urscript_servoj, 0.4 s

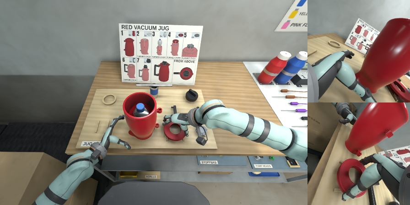R joints 37 51 -52 122 69 -65 27, 377 -90 891, 1 3 -100, 50 86 3, 81, tips 13 -14 102, 18 92 103, 3 90 105. L joints -13 31 -25 121 37 -15 70, 360 103 904, 29 -93 -24, -95 -30 0, 81, tips 13 31 89, 18 -110 90, 3 -110 91. Torso joints 298. Base. Head 0 48. Camera 106 1 1419, 61 0 -79, 0 -100 0
servoj([0.6428, 0.8925, -0.9072, 2.1329, 1.1999, -1.1406, 0.4720]) # right
rq_move(0) # right
set_thumb([0.013, -0.014, 0.102]) # right
set_index([0.018, 0.092, 0.103]) # right
set_middle([0.003, 0.090, 0.105]) # right
servoj([-0.2293, 0.5332, -0.4424, 2.1179, 0.6513, -0.2567, 1.2290]) # left
rq_move(0) # left
set_thumb([0.013, 0.031, 0.089]) # left
set_index([0.018, -0.110, 0.090]) # left
set_middle([0.003, -0.110, 0.091]) # left
set_torso([0.298])
set_base([0.000, 0.000, 0.0000])
set_head([0.0007, 0.8382])

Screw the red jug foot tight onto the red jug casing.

servoj([0.7897, 0.9748, -0.8657, 2.2243, 1.4068, -1.2181, 0.5187]) # right
rq_move(11) # right
set_thumb([0.013, 0.006, 0.106]) # right
set_index([0.017, 0.075, 0.108]) # right
set_middle([0.004, 0.080, 0.106]) # right
servoj([-0.1882, 0.3890, -0.4752, 2.0529, 0.5911, -0.3098, 1.2049]) # left
set_index([0.018, -0.110, 0.089]) # left
set_middle([0.003, -0.110, 0.090]) # left
